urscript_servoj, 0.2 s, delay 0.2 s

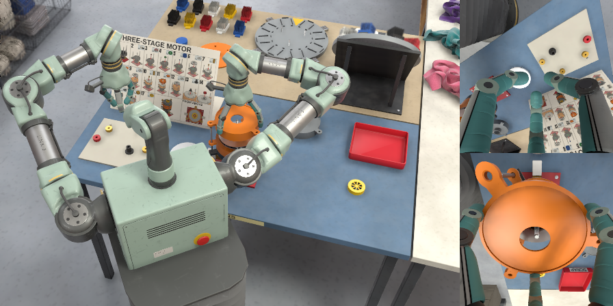R joints 127 71 -108 129 -110 117 -94, 340 -335 1046, 0 0 -100, 37 -93 0, 138, tips 0 -79 147, 67 35 147, -67 35 147. L joints 114 12 -92 85 -107 117 86, 485 7 1109, 0 0 -100, 62 78 0, 26, tips 0 21 147, 18 -11 146, -18 -11 146. Torso joints 341. Base. Camera -786 151 2211, 63 -26 -74, -38 -92 0
servoj([2.2143, 1.2344, -1.8839, 2.2573, -1.9152, 2.0506, -1.6349]) # right
rq_move(8) # right
set_thumb([0.000, -0.079, 0.147]) # right
set_index([0.067, 0.035, 0.147]) # right
set_middle([-0.067, 0.035, 0.147]) # right
servoj([1.9820, 0.2126, -1.6009, 1.4785, -1.8633, 2.0441, 1.4948]) # left
rq_move(208) # left
set_thumb([0.000, 0.021, 0.147]) # left
set_index([0.018, -0.011, 0.146]) # left
set_middle([-0.018, -0.011, 0.146]) # left
set_torso([0.341])
set_base([0.000, 0.000, 0.0000])

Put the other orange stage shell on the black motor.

servoj([2.1993, 1.2433, -1.8878, 2.2662, -1.9234, 2.0364, -1.6208]) # right
rq_move(35) # right
set_thumb([-0.001, -0.042, 0.151]) # right
set_index([0.023, 0.008, 0.147]) # right
set_middle([-0.022, 0.005, 0.146]) # right
set_base([0.000, 0.000, 0.0005])
